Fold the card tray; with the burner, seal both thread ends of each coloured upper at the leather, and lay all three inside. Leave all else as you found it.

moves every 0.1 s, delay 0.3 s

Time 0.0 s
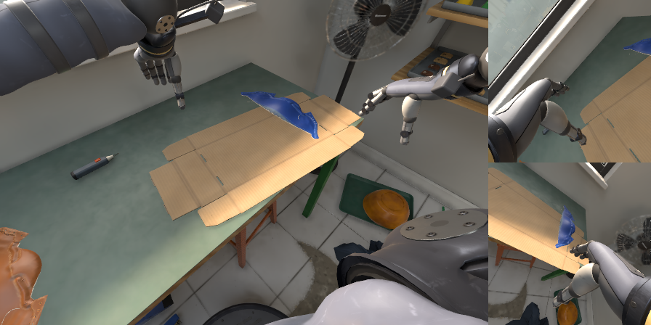C549 R583584353500600500455500589096t515488623i521606624m504606625r487607622l472604602e611498264 L460570368500600500544500410096t515512623i521394624m504394625r487393622l472396602e416528285 E473550

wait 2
L502501500500499498500
L505503499500499495500
L509506498500498491500e497503500
L512508498500497488500e495501498
L516509497500496485500e495501498
L520509496499495481500e493505498
L522510495498493477500e491508498
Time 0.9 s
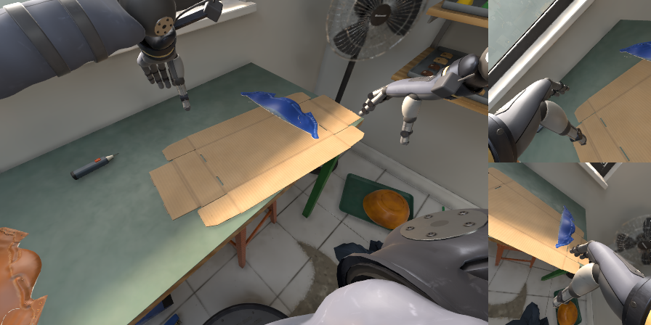C549 R583584353500600500455500589096t515488623i521606624m504606625r487607622l472604602e611498264 L463572367509600500546496411096t515512623i521394624m504394625r487393622l472396602e415529285 E473550

L525509493497491474500e491507498
L528508491495489471500e490508497
L529504491493486468500e490508497
L529501490490484465500e488510496
L529498489488482463500e487510495
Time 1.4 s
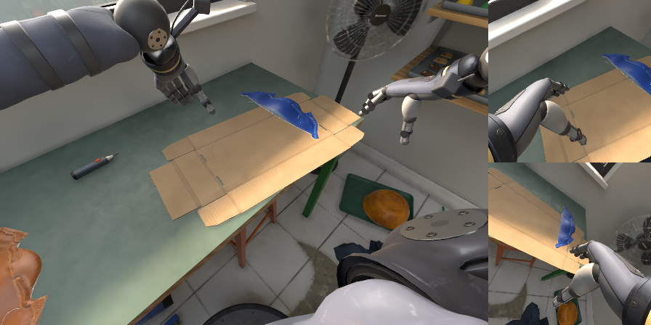C549 R583584353500600500455500589096t515488623i521606624m504606625r487607622l472604602e611498264 L477576364547588500551473418096t515512623i521394624m504394625r487393622l472396602e412531284 E473550

L527494490485480460500e486513495
L524489491481478458500e486512494
L522483494478477455500e487512494
L520473499477477452500e487516494
L516461505480478452500e490517496
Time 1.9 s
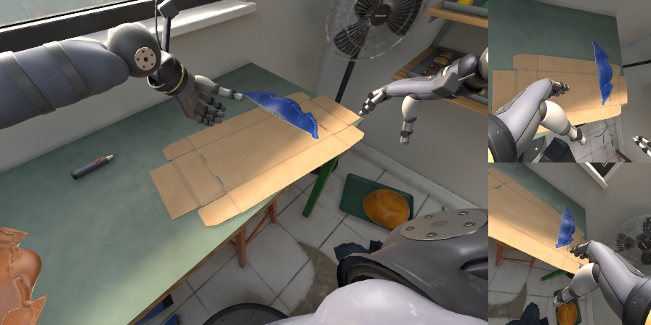C549 R583584353500600500455500590096t515488623i521606624m504606625r487607622l472604602e611498264 L494574359591540510538425447096t515512623i521394624m504394625r487393622l472396602e405536282 E473550

L509451511485480452500e493513497
L501448515487481453500e495514498
L490450518486481452500e496514498
Re500500499 L478454520484481451500
L467462521483481451500
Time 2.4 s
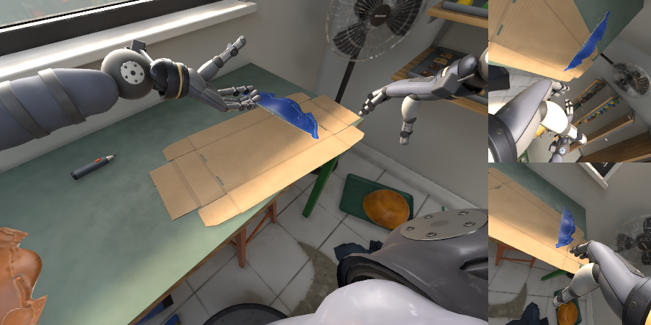C549 R583584353500600500455500589096t515488623i521606624m504606625r487607622l472604602e611498264 L502552363583468545472405484096t515512623i521394624m504394625r487393622l472396602e400543280 E473550

L459469520482481451500e496516498
L452481519482481452500
L447489517482480452500e495513496
L444500514483479454500e497514497
L444508509484479456500e497513497
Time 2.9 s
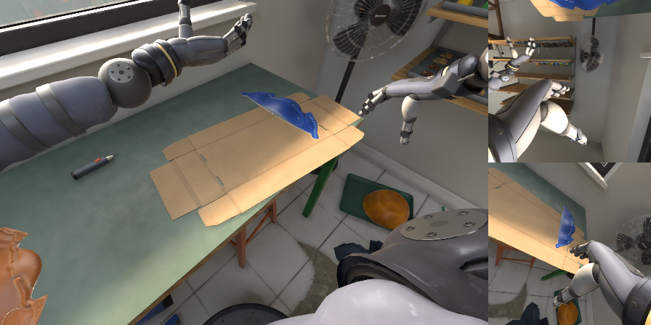C549 R583584353500600500455500589096t515488623i521606624m504606625r487607622l472604602e611498264 L484530375515443580411457486096t515512623i521394624m504394625r487393622l472396602e397551278 E473550

L445515505485479458500e498514497
L447525500485478460500e498513497
L450528495486477463500e500513498
L454531490487477467500e500513498
L459531485487477471500e501511499
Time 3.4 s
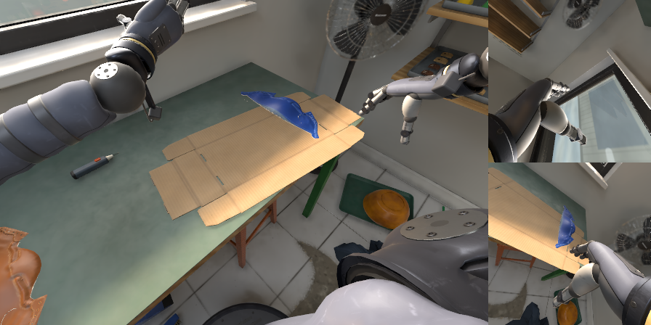C549 R583584353500600500455500590096t515488623i521606624m504606625r487607622l472604602e611498264 L452535381450486585415524454096t515512623i521394624m504394625r487393622l472396602e396558277 E473550

L461532481487477472500e500511498
L460535477487477468500e497512495
L458539472488476461500e492513490
L459540468490476458500e489515486
L464536467492476460500e487513484
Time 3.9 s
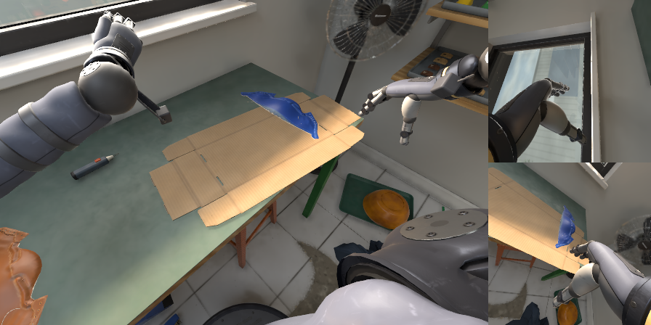C549 R583584353500600500455500589096t515488623i521606624m504606625r487607622l472604602e611498264 L428554373428543555464545418096t515512623i521394624m504394625r487393622l472396602e395564275 E473550

L472531468493477464500e489512485
L478525470493478469500e491510487
L483521471493480474500e492509488
L486517473494483478500e493507489
L489513477495485482500e494506490
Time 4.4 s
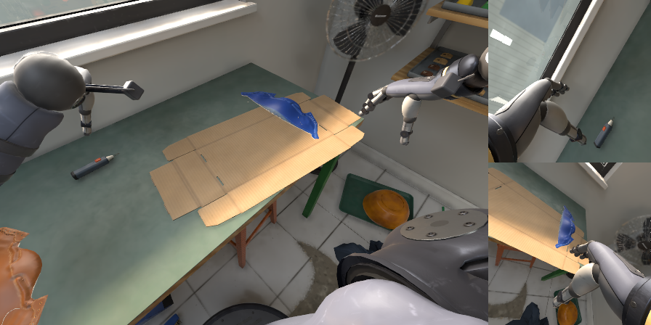C549 R583584353500600500455500589096t515488623i521606624m504606625r487607622l472604602e611498264 L410576355463591519532531410096t515512623i521394624m504394625r487393622l472396602e389571268 E473550

L491510480495487486500e495504492
L494507484496490489500e496503494
L496505488497493492500
L497503493498495495500
L499501497
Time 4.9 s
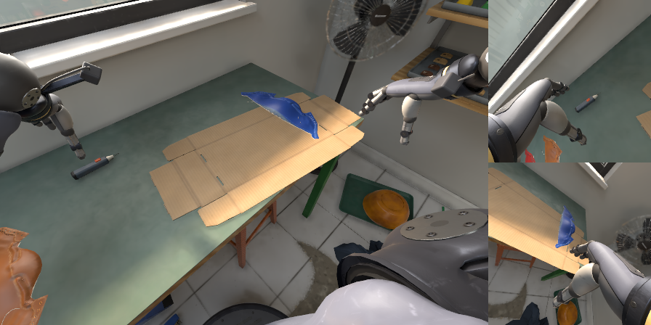C549 R583584353500600500455500589096t515488623i521606624m504606625r487607622l472604602e611498264 L405583342494600502563506422096t515512623i521394624m504394625r487393622l472396602e385575262 E473550

L500500499
hold
hold
R499496512505501503500
R499492525510503506500
R499489539514505510500
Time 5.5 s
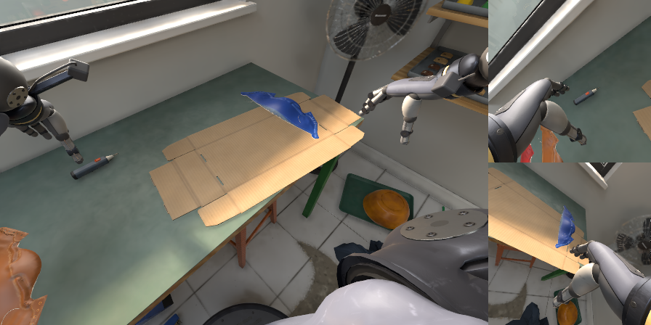C549 R583584353500600500455500589096t515488623i521606624m504606625r487607622l472604602e611498264 L404584339500600500567500426096t515512623i521394624m504394625r487393622l472396602e384576260 E473550

R498487548517505512500
R498485553520506513500
R500485555522507513500
R504486556521510513500
R507487556519514513500
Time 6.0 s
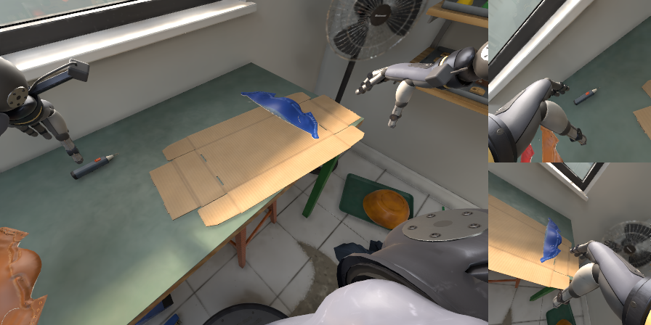C549 R582579369488597519462477590096t515488623i521606624m504606625r487607622l472604602e617506268 L404584339500600500567500426096t515512623i521394624m504394625r487393622l472396602e385576260 E473550

R510487556518516513500
R511490556517518512500e501530535
R512495556515521512500e496529540
R513502554511523512500
R511509548507523511500
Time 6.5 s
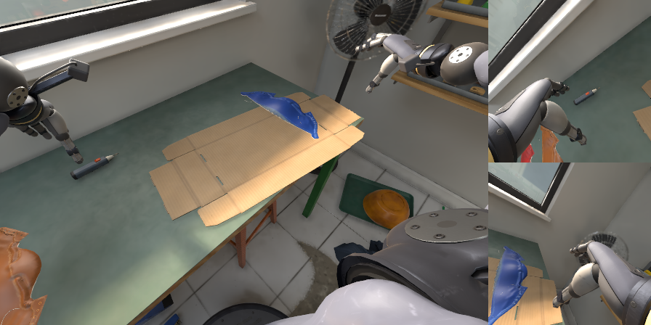C549 R584571400475579556489440580096t515488623i521606624m504606625r487607622l472604602e623523282 L404584339500600500567500426096t515512623i521394624m504394625r487393622l472396602e384576260 E473550

R510514541505523510500
R507521534500523509500
R501527530494521508500e473585531
R490532527489519508500e460566537
R479532524487519507500e452547539
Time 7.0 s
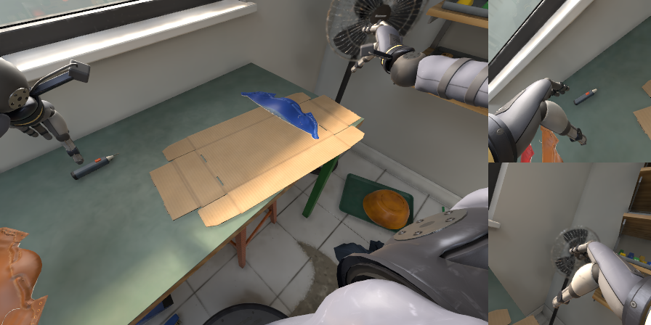C549 R591572427487563577531429563096t515488623i521606624m504606625r487607622l472604602e620546302 L404585339500600500567500426096t515512623i521394624m504394625r487393622l472396602e385576260 E473550

R470535517484517506500
R463534509482514505500
R457533502479511505500
R452531497477509505500
R447527491477506504500
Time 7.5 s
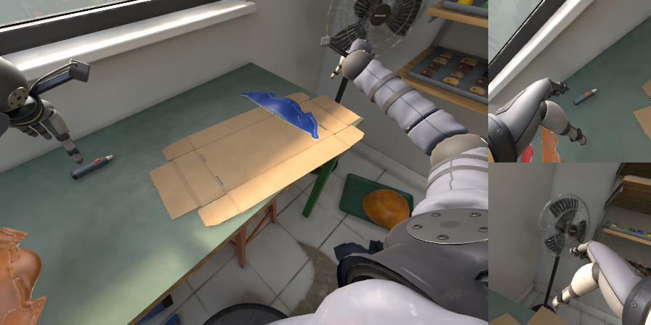C549 R586589440503576564562448559096t515488623i521606624m504606625r487607622l472604602e600578320 L404585339500600500567500426096t515512623i521394624m504394625r487393622l472396602e385576260 E473550

R445521486478503502500
R447516482479500502500
R450513482479500502500
R458511484482500501500e465489512
R466508488487499501500
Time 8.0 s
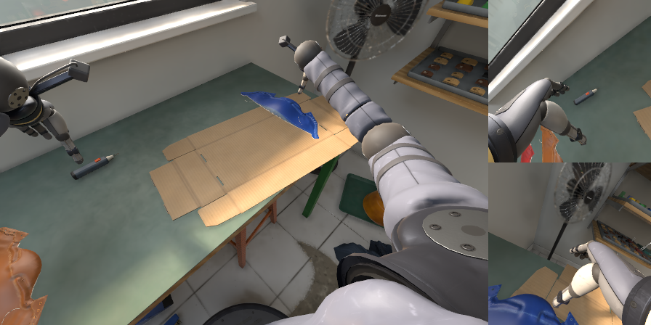C549 R560606436503596529574478564096t515488623i521606624m504606625r487607622l472604602e573582334 L404585339500600500567500426096t515512623i521394624m504394625r487393622l472396602e385576260 E473550

R480505492492500501500
R491502496496500501500
hold
hold
hold
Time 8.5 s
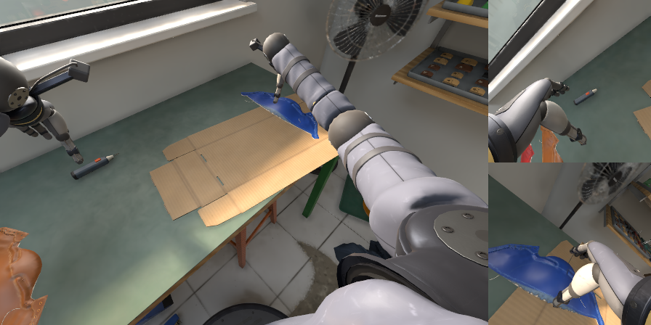C549 R539611428500600501574499567096t515488623i521606624m504606625r487607622l472604602e557578339 L404585339500600500567500426096t515512623i521394624m504394625r487393622l472396602e385576260 E473550

hold
R500508500
R500516500
R500520500
R500520500
R500519499
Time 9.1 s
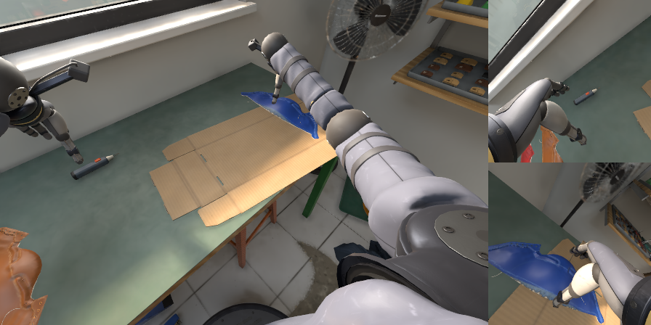C549 R539612428500600500574500567096t515488623i521606624m504606625r487607622l472604602e556579340 L404585339500600500567500426096t515512623i521394624m504394625r487393622l472396602e385576260 E473550

R499516499
R499510500
hold
hold
hold
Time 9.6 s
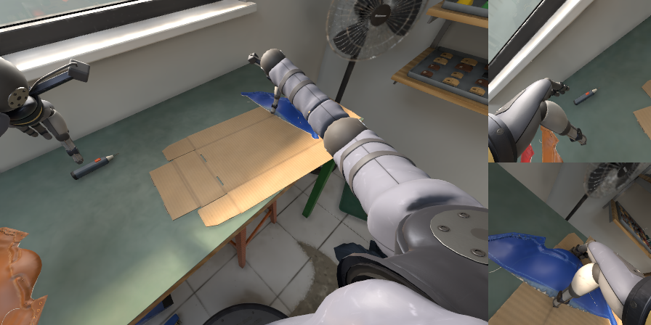C549 R538623428500600500574500567096t515488623i521606624m504606625r487607622l472604602e556583338 L404585339500600500567500426096t515512623i521394624m504394625r487393622l472396602e385576260 E473550

Rt501506501i500499500m500493500r500494500l500495503
Rt503515502i501496501m500483501r500485503l499488506
Rt504529503i501483504m500483501r498483503l496485507
Rt504533501i501483503m499485501r498483501l497485506
Rt503528500i500483503m500487501r500483500l497490503
Rt503520498i500483501m500488501r501483499
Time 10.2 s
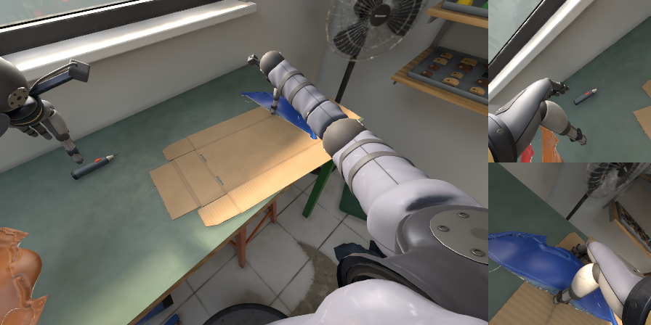C549 R538623428500600500574500567090t517496624i521603625m504598625r487597623l471596607e555583338 L404585339500600500567500426096t515512623i521394624m504394625r487393622l472396602e385576260 E473550

R501502500t503524495i499483500m500488500r501484498l500497501
Rt502513497i499483499m500488500r501487498l502495500
R500503499499499500500t500501500i499483499m500488499
Rt499493502i499483498m501488499l501498500
Ri500483497l501495500
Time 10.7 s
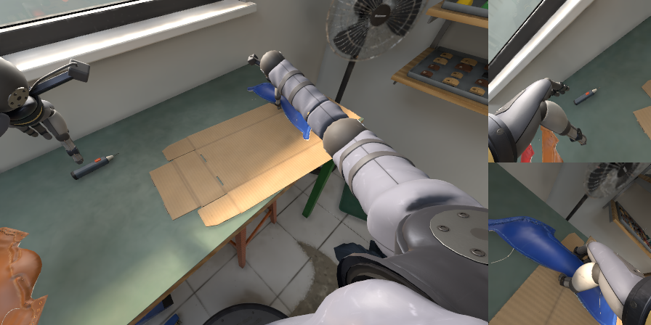C549 R538623428500600501574499567031t522534623i522580628m503578626r487571623l468583611e555583338 L404585339500600500567500426096t515512623i521394624m504394625r487393622l472396602e384576260 E473550

R499503499i500485496l501494500
Rt499500500m500499500l501496500
R499500499i500497498l501496499
R498492499t498499500i500504500
R495483497t496499500i500506501l501497499
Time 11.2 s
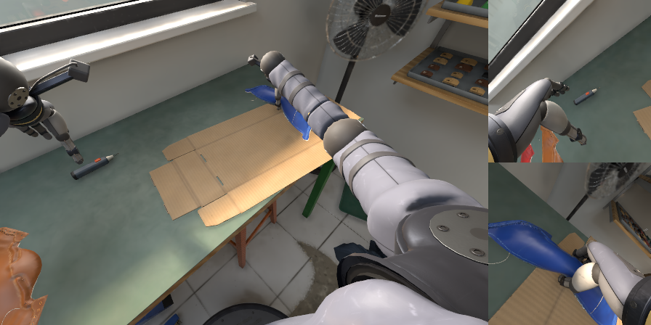C549 R538623428500600500573500568019t521529625i521559625m504564625r487565622l470574611e556583338 L404585339500600500567500426096t515512623i521394624m504394625r487393622l472396602e385576260 E473550

R486476492t499500500l502496499
R476473486
R466471481500498500500t502502500
R460473477500494500500
R457481475500484500500
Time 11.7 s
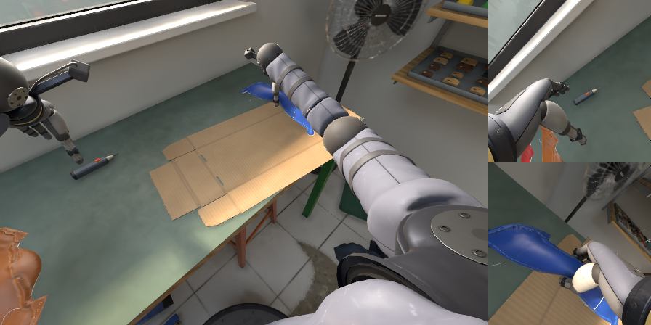C549 R534616425500600500573500568023t519526625i521565625m504564626r487565622l472569610e555582338 L404585339500600500567500426096t515512623i521394624m504394625r487393622l472396602e384576260 E473550

R458491475499475500500e505507497
R460498476499470500500e509508496
R460501477500469500500e507509496
R460502477500469500500
R460501478499469500500
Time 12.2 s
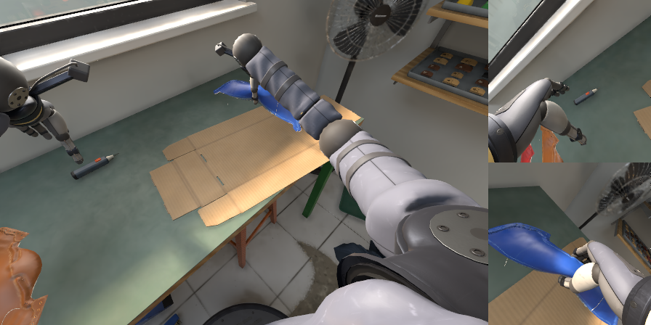C549 R513606413500600500553500585023t520527625i521565625m504564626r487565622l473568610e554583338 L404585339500600500567500426096t515512623i521394624m504394625r487393622l472396602e385576260 E473550

R460501477499470501500
R460502477500470501500
R460502477500470501500 L500500500
R459502477500470500500
R459502477500470500500
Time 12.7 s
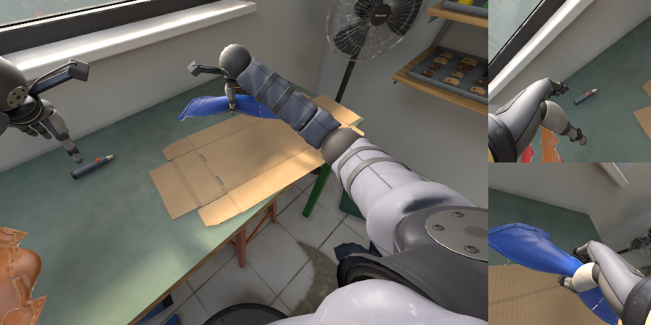C549 R491607401500600500499500600023t520527625i521565625m504564626r487565622l473568610e555587336 L404584339500600500567500426096t515512623i521394624m504394625r487393622l472396602e385576260 E473550

R459502479500470501500e489498501
R460504487499472501500
R463507497499477501500
R465510511500487501500
R467514521
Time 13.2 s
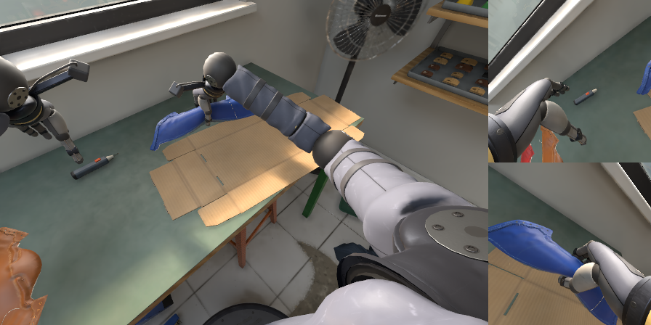C549 R469608390500600500446500584023t520527625i521565625m504564626r487565622l473568609e551589336 L404585339500600500567500426096t515512623i521394624m504394625r487393622l472396602e385576260 E473550

R470515527
R475515527
R481515523
R485515518
R487515516
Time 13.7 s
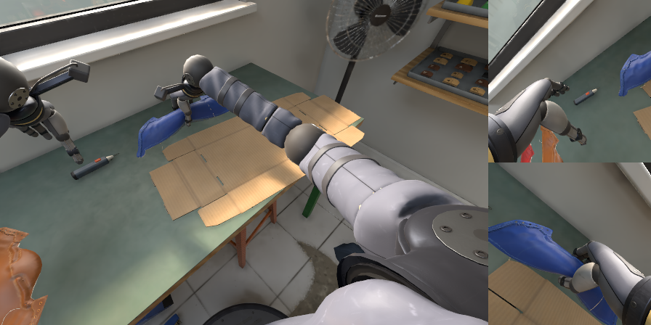C549 R452615399500600499432500574023t520527625i521565625m504564626r487565622l473568610e534585336 L404585339500600500567500426096t515512623i521394624m504394625r487393622l472396602e385576260 E473550

R490514513
R494508507
hold
hold
R501500500
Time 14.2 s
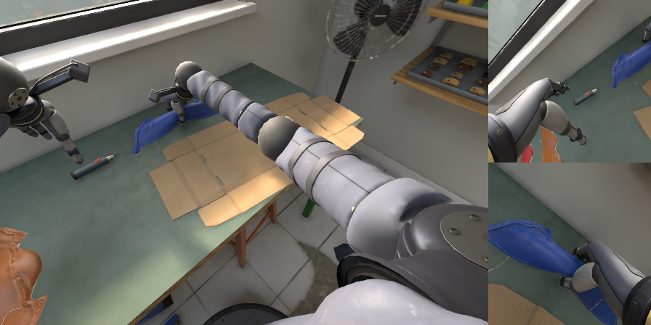C549 R444623407500600500433500574023t520527625i521565625m504564626r487565622l473568609e519579335 L404585339500600500567500426096t515512623i521394624m504394625r487393622l472396602e385576260 E473550

Rt497502499
Rt494493499i500509500m500509500r500509500l500509500
Rt493482498i499520499m500515499r500514500l500519499
R501498500t494471498i499531498m500521500r500521500l499526497
Rt496465496i499536496m500524500r500524499l500523495
R500498500t499464492i500525497m500525500r500525500l500518493
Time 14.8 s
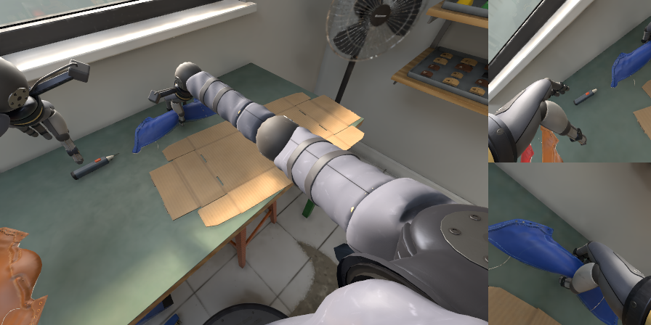C549 R444623407500600500433500574026t518526625i521567626m504566626r487567622l473570610e518578335 L404585339500600500567500426096t515512623i521394624m504394625r487393622l472396602e385576260 E473550

Rt501474492i501509500m500519500r500518499
R500497499t502494499r500510499
R500496500t502508504l500501500
R500496500t502513506r500502500
hold
